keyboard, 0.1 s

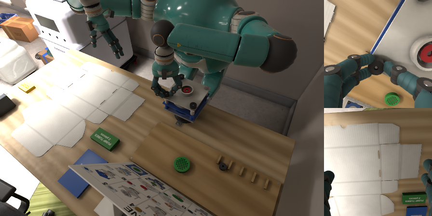R -262 448 709, 0 100 0, 83 0 -56, 126, tips 0 -75 146, 12 74 147, -12 74 147. L -16 518 509, 0 100 0, 99 0 -11, 13, tips 0 15 145, 12 -13 146, -12 -16 146. Base. Camera 1406, -5 77 64, 100 7 0

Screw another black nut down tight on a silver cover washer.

L> s1 e11 x13
